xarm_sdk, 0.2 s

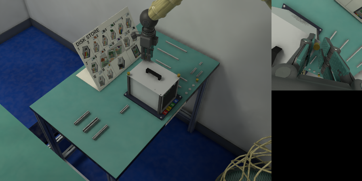R 748 -438 189, 1 -1 -100, -30 -95 0, 19. Base. Camera 699 627 1187, 6 -63 -77, -99 -10 0
arm.set_servo_cartesian([747.9, -438.0, 188.6, 179.8, -0.5, -17.6])
arm.set_gripper_position(143)
base.move(0.0, 0.0, 0.0)

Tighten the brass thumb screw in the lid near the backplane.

arm.set_servo_cartesian([747.9, -438.8, 188.3, 179.8, -0.2, 3.4])
